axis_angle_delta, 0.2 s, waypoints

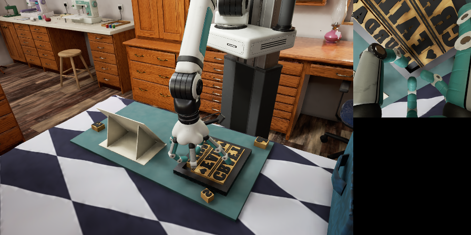R 520 380 62, -8 1 -100, 91 41 -7, 32, tips 0 -24 133, 103 -34 137, 14 19 133, -14 19 133, -104 -34 136. Base. Camera 847 866 567, -42 -74 -52, -86 51 -4

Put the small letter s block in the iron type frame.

position: 2.5 8.6 0.5; rotation: -0.17 0.00 -0.99 12.1; gripper: 3.2; thumb: 0.0 0.0 0.0; index: 0.8 -0.3 -0.7; middle: 0.0 -0.1 0.0; ring: 0.0 0.0 0.0; little: -0.8 -0.3 -0.6
base: 0.0 0.0 0.0
